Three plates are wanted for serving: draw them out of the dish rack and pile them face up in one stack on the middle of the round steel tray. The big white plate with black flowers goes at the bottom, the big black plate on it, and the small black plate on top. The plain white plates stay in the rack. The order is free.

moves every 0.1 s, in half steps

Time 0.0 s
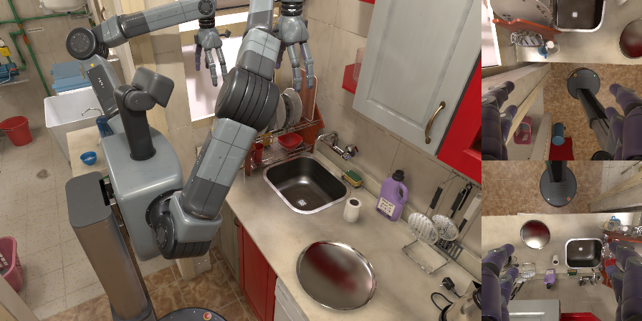C538 R535602485500600500455500589151t522413676i522587676m478587676r478413676e502574391 L470627553500600500545500411151t522588676i522412676m478412676r478588676e370589523

Lt500499500i500501500m500501500r500499500
L501502491499504502500t500491500i500509500m500509500r500491500e502506511
L506504477499512504500t500488500i500512500m500512500r500488500e507516526
L509506461500520507500t500489500i500511500m500511500r500489500e512512525
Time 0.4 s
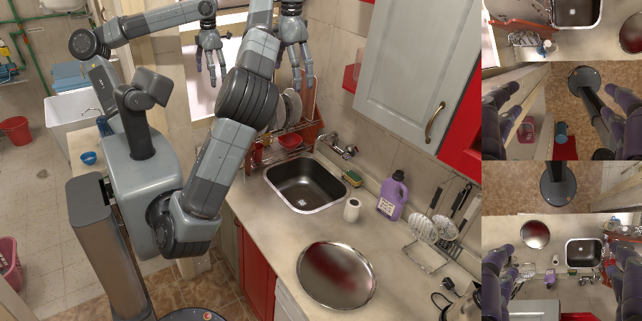C538 R535602486500600500455500589151t522413676i522587676m478587676r478413676e502574391 L471627550498600500540501408136t522578676i522422676m478422676r478578676e371590525

L511508447499526512500t500492500i500511500m500511500r500489500
L514508440498528513500t500495500i500511500m500511500r500489500
L513508437497530512500t500495500i500511500m500511500r500489500
L511506437498532511500t500494500i500511500m500511500r500489500
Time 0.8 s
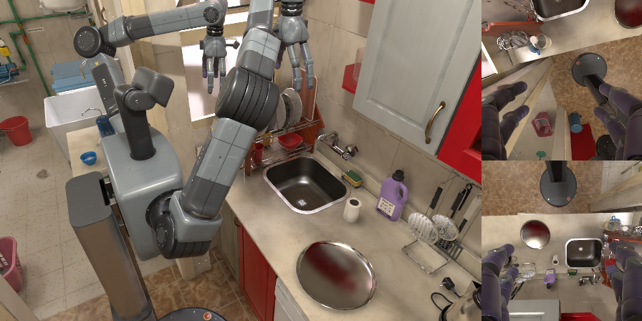C538 R535602485500600500455500589151t522413676i522587676m478587676r478413676e502574391 L473629537489599501518503402116t522570676i522435676m478435676r478565676e375588526

L508508441498532511500t500493500i500511500m500511500r500489500
L506508444499532509500t500492500i500511500m500511500r500489500
L505508446499532509500t500492500i500511500m500511500r500489500
L502506446497532508500t500491500i500512500m500512500r500488500
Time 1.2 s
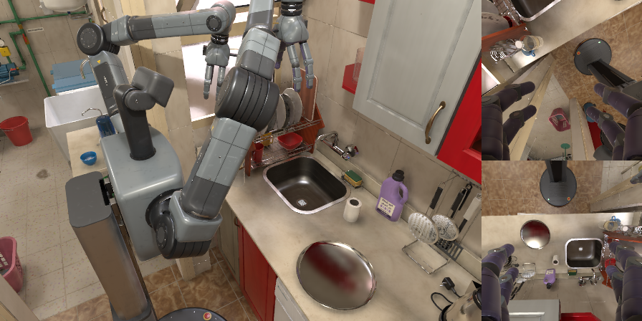C538 R535602486500600500455500589151t522413676i522587676m478587676r478413676e502574391 L474631525482598505493503400093t522560676i522448676m478448676r478552676e380585525

L502504446497532508500t500491500i500505500m500505500r500495500e517498507
L501504448497534508500t500491500i500505500m500505500r500495500e520508521
L501504452498534506500t500491500i500503500m500503500r500497500e520508521
L497504457499532504500t500501500i500501500m500501500r500499500e513502509
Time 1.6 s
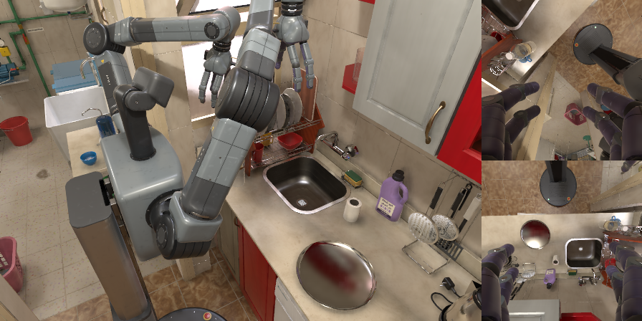C538 R535602485500600500455500589151t522413676i522587676m478587676r478413676e502575391 L474632514478597510467502406076t522549676i522454676m478454676r478546676e384586528

L496504459499532504500t500494499i500512498m500512498r500488498
L494502458499534504500t500496500i500501500m500501500r500499500
L494500458498534503500t500492499i500509499m500509499r500491499
L498500460498532503500t500498500i500495501m500495501r500504501
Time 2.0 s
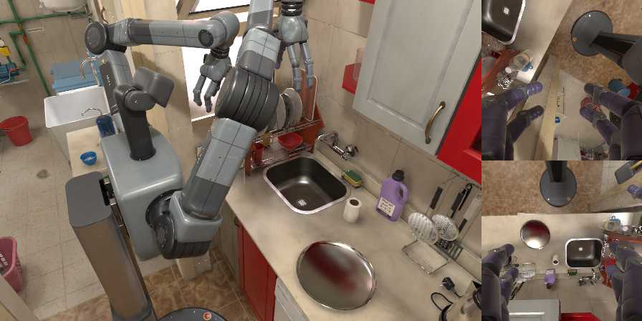C538 R535602485500600500455500589151t522413676i522587676m478587676r478413676e502575391 L473632505479597515444501417065t522544676i522460676m478460676r478540675e385585527

L498500463499532504500
L499500466499534504500
L498498467498534503500i500498500m500498500r500503500
L497496469498534503500
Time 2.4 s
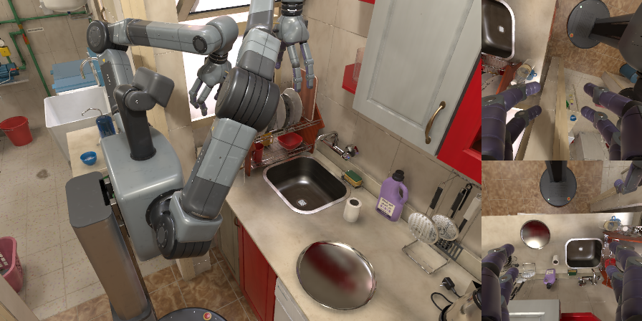C538 R535602486500600500455500589151t522413676i522587676m478587676r478413676e502575391 L473632497480596520424499435070t522545676i522456676m478456676r478544676e387583526

L497496472501534503500
L497496472501532503500
L500494471501532503500
L501492474501534503500e511500505
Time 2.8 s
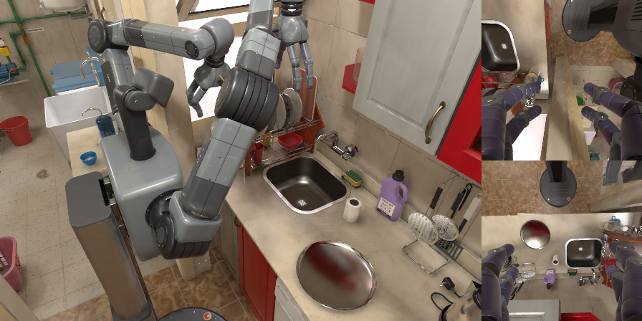C538 R535602485500600500455500589151t522413676i522587676m478587676r478413676e502575391 L473631491484595526410497456070t522545676i522456676m478456676r478545676e389582525

L501492474501534503500
L501490477502534501500
L500490478502534501500
L500488478502532501500
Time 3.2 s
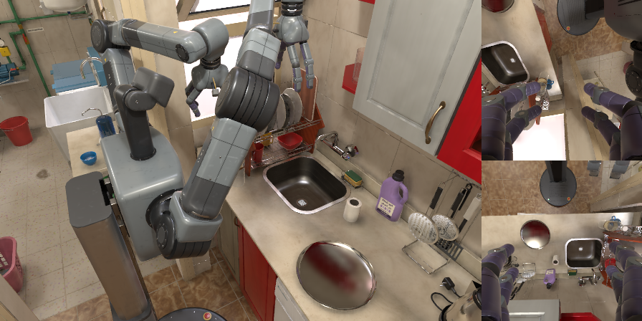C538 R535602486500600500455500589151t522413676i522587676m478587676r478413676e502575391 L473628486491595531402497482070t522545676i522456676m478456676r478545676e391582526

L503486478502532501500
L502486479502534501500
L501486484502534501500
L501484488503534499500
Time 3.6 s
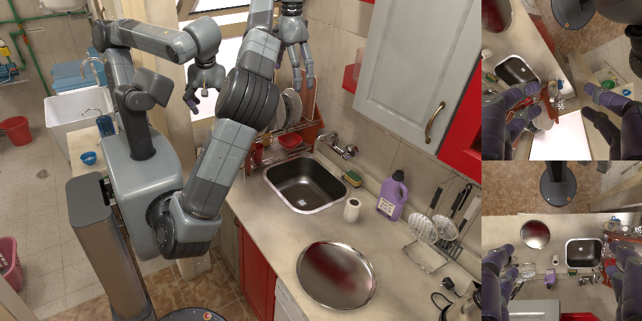C538 R535602485500600500455500589151t522413676i522587676m478587676r478413676e502575391 L474625482499594534400496507070t522545676i522456676m478456676r478545676e391582526

L499482490504534498500
L496482495504532498500
L494482498504532498500
L494480501502534497500
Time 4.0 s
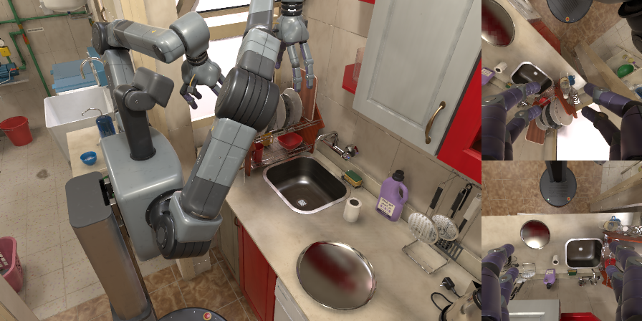C538 R535602485500600500455500589151t522413676i522587676m478587676r478413676e502575391 L473621481510593536406497533070t522545676i522456676m478456676r478545676e390584528

L494480506502534497500
L491480513503532495500
L491480518503530492500
L491484518502526494500
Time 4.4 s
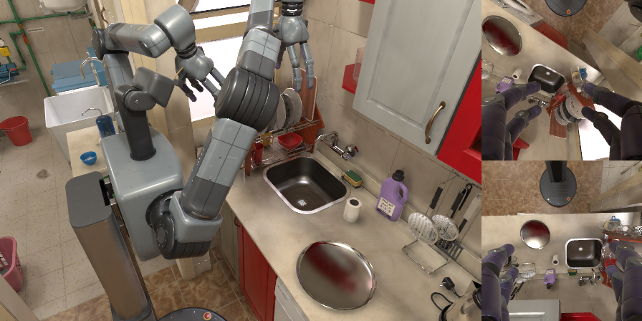C538 R535602486500600500455500589151t522413676i522587676m478587676r478413676e502575391 L472617484523591534416501555070t522545676i522456676m478456676r478545676e385590534

L492488516501520496500
L496492509501512496500
L501496503501504498500
L501500498
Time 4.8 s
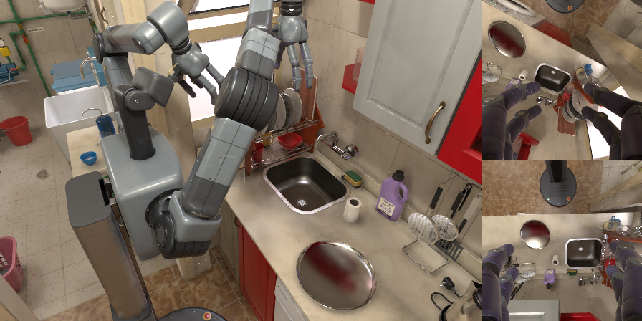C538 R535602486500600500455500589151t522413676i522587676m478587676r478413676e502575391 L471615486527591532421502561070t522545676i522456676m478456676r478545676e383594537

hold
hold
hold
L496498514499506494500t500495500i500505500m500505500r500495500
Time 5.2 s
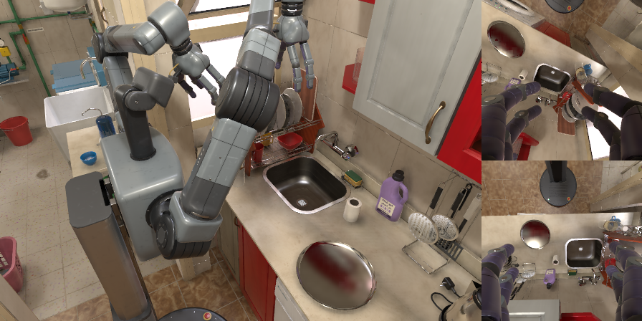C538 R535602485500600500455500589151t522413676i522587676m478587676r478413676e502575391 L471615486527591532421502561070t522545676i522456676m478456676r478545676e383594537

L492496531499510487500t500488500i500512500m500512500r500488500
L487494549496516481500t500488500i500512500m500512500r500488500
L481492564497520476500t500488500i500512500m500512500r500488500
L478490577498522474500t500488500i500513500m500513500r500487500
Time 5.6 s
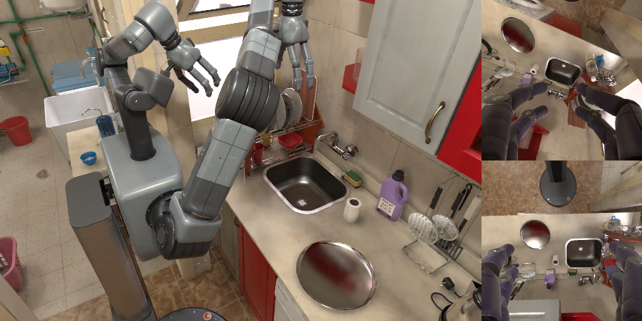C538 R535602485500600500455500589151t522413676i522587676m478587676r478413676e502575391 L469614498545586525431516571043t522530676i522469676m478469676r478532676e377611546

L476492583499520473500t500488500i500513500m500513500r500488500
L478494587501518474500t500489500i500512500m500512500r500488500
L483496590501518477500t500495498i500509497m500509497r500491497
L490502594503516478500t500497500i500504500m500504500r500496500
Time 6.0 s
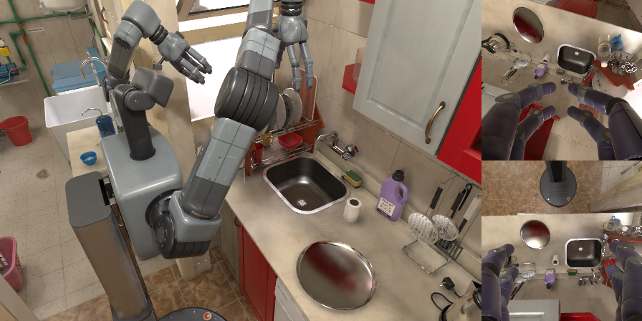C538 R535602486500600500455500589151t522413676i522587676m478587676r478413676e502575391 L465612517564575515448528580017t522519675i522482675m478482675r478518675e372641554

L497508599503512478500t500494498i500509497m500509497r500491497
L507514601503508481500t500502501i500498501m500498501r500502501
L518520599507506483500t500498500i500504499m500504499r500496499
L532528593509504487500t500502502i500496502m500496502r500503502e500574486
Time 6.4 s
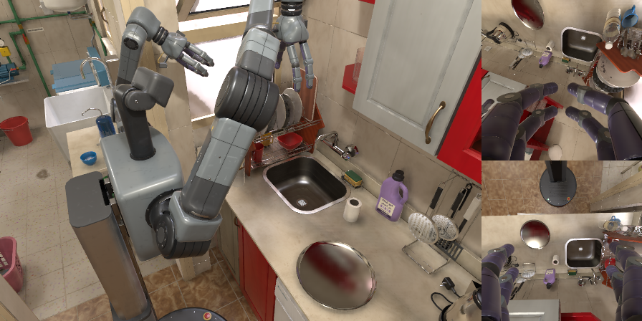C538 R535602486500600500455500589151t522413676i522587676m478587676r478413676e502575391 L468615539576564512459533585013t522517675i522485675m478485675r478516675e373667554

L542532588511500488500t500500501i500498501m500498501e491564482
L547534584512498486500r500502501
L552536580512498486500
L554540577514496486500
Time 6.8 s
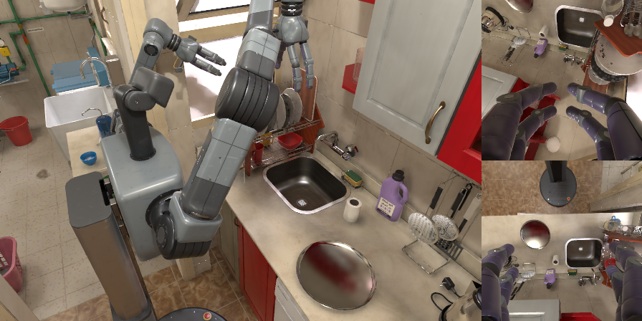C538 R535602485500600500455500589151t522413676i522587676m478587676r478413676e502575391 L479623558582556516462531587016t522518676i522483676m478483676r478517676e372679550

L557544577514494486500
L559546573516494484500
L560550569516492484500
L558554565517490482500
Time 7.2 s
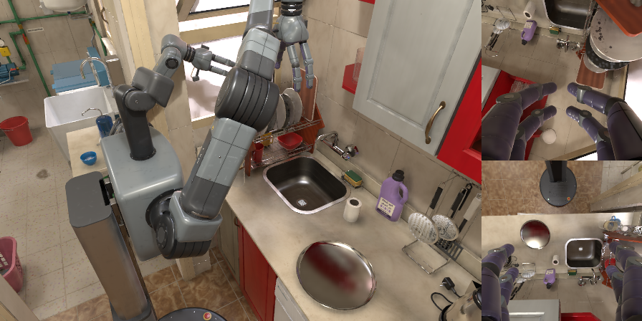C538 R535602486500600500455500589151t522413676i522587676m478587676r478413676e502575391 L492633574586544525461525589016t522518676i522483676m478483676r478517676e370689545

L557558562518488481500
L554566560519486479500
L547574555521484476500
L536576543521482476500
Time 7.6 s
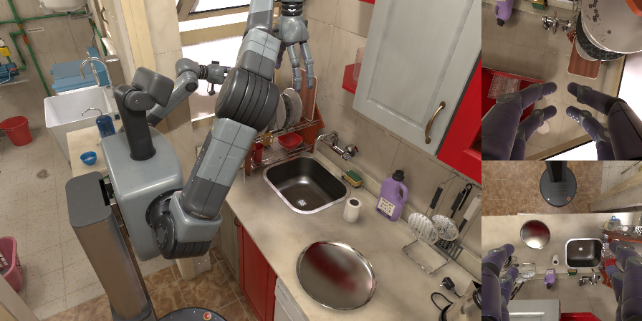C538 R535602486500600500455500589151t522413676i522587676m478587676r478413676e502575391 L503648588588526539456519588016t522518676i522483676m478483676r478517676e367699536

L527574528520480477500e502576432
L522568510518476481500e533596421
L519560496516474484500e550598418
L519554489513472487500e561590416
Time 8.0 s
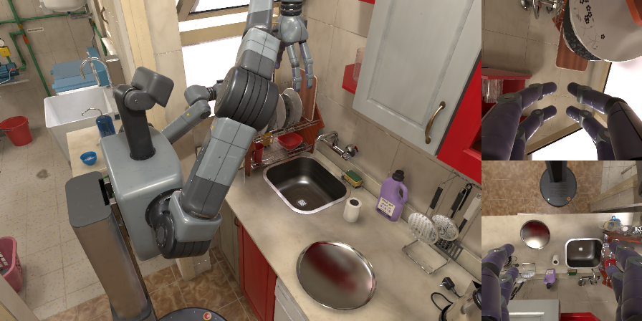C538 R535602486500600500455500589151t522413676i522587676m478587676r478413676e502574391 L507661591582509556443515581016t522518676i522483676m478483676r478517676e372717521

L522550486509470489500e580588409
L524544482506468492500e593578408
L523538479502464497500
L524534482500464500500
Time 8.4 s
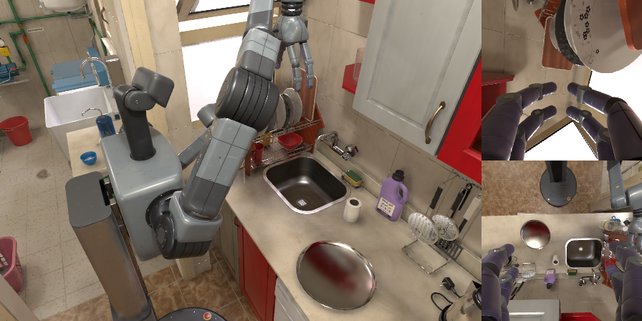C538 R535602486500600500455500589151t522413676i522587676m478587676r478413676e502575391 L511670587566504575425516564016t522518676i522483676m478483676r478517676e391734502

L526530483499464502500
L524526485498464503500
L525524488494464506500
L523524491493464507500
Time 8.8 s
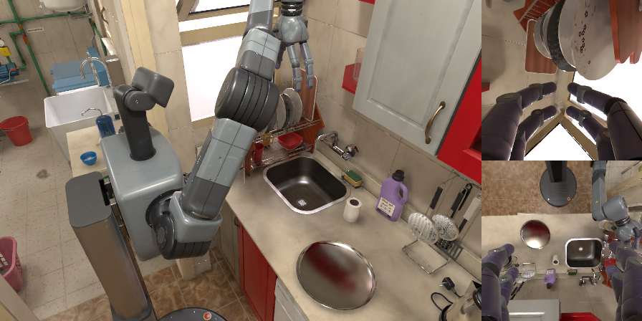C538 R535602485500600500455500589151t522413676i522587676m478587676r478413676e502575391 L516676585543509590410515541016t522518676i522483676m478482676r478517676e410738492

L522522493490466508500
L521520497489468509500
L520520499489468509500
L518522502486468510500
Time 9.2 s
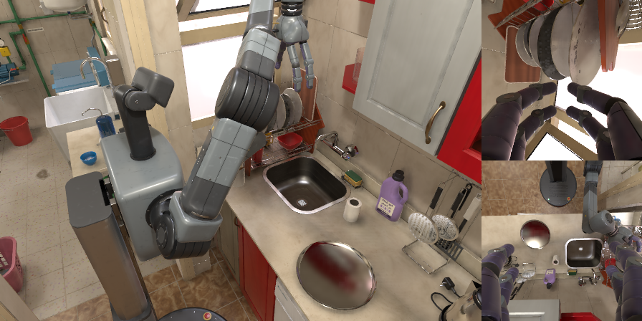C538 R535602486500600500455500589151t522413676i522587676m478587676r478413676e502575391 L519682584518518597402510517016t522518676i522483676m478482676r478517676e429737489

L517522504484468509500
L516522506485468512500
L517522507485468512500
L516520508483470511500e579464497
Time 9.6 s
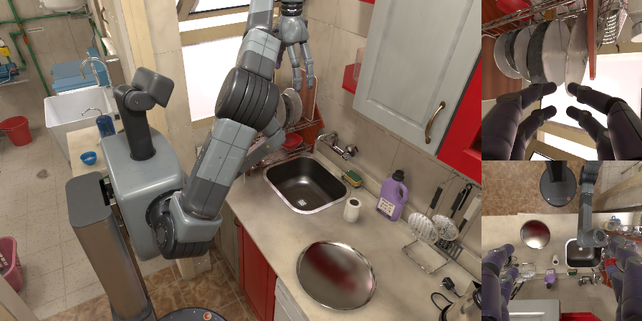C538 R535602485500600500455500589151t522413676i522587676m478587676r478413676e502575391 L522687586493530595400503491016t522518676i522483676m478482676r478517676e446731489

L513520509483470511500e579460490
L513520509483470511500e573456496
L513520509483472511500
L513518509484474509500
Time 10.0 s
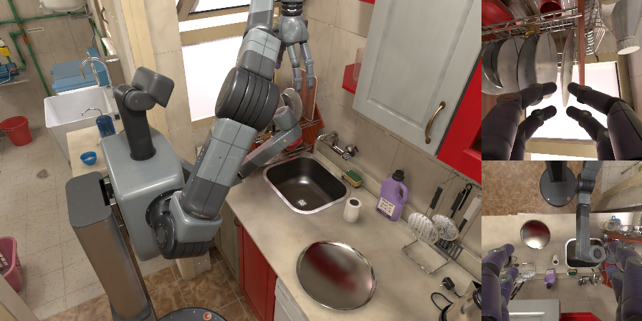C538 R535602485500600500455500589151t522413676i522587676m478587676r478413676e502574390 L524692587469540587405492470016t522518676i522483676m478482676r478517676e462722489

L510514507488480507500
L504510505492486504500
hold
L500500500497500501500
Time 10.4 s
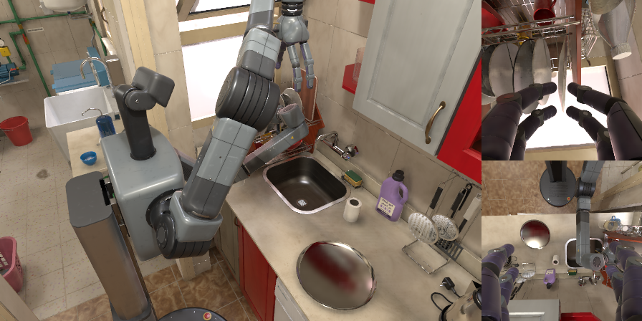C538 R535602486500600500455500589151t522413676i522587676m478587676r478413676e502574390 L525694588461542581408488462016t522518676i522483676m478482676r478517676e468716491

hold
hold
L493508510
L488516518501500498500
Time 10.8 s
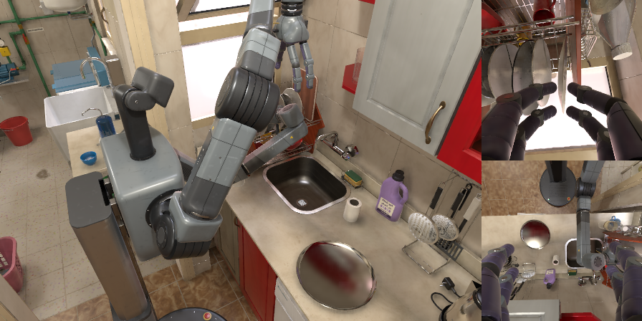C538 R535602485500600500455500589151t522413676i522587676m478587676r478413676e502574391 L524695589461543581408487462016t522518676i522483676m478482676r478517676e468716491

L483520522
L484518521
L486514517
L490510515
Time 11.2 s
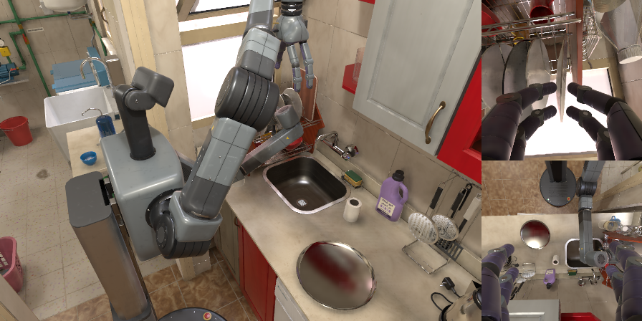C538 R535602486500600500455500589151t522413676i522587676m478587676r478413676e502574391 L521699594461543581408488462016t522518676i522483676m478482676r478517676e465719493

L490508515
L490508515
L493508514
L496506514
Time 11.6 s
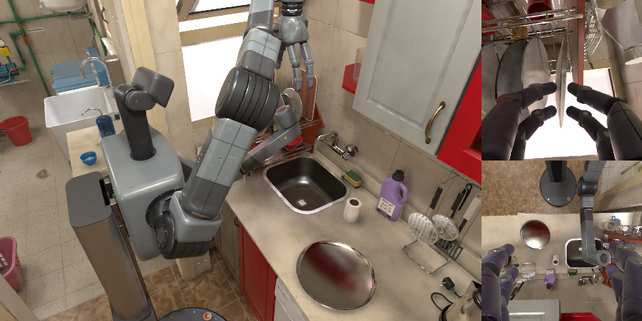C538 R535602486500600500455500589151t522413676i522587676m478587676r478413676e502574391 L519700597461543581408488462016t522518676i522483676m478482676r478517676e464719494

L497506512
L498504511
L499502504
hold
hold
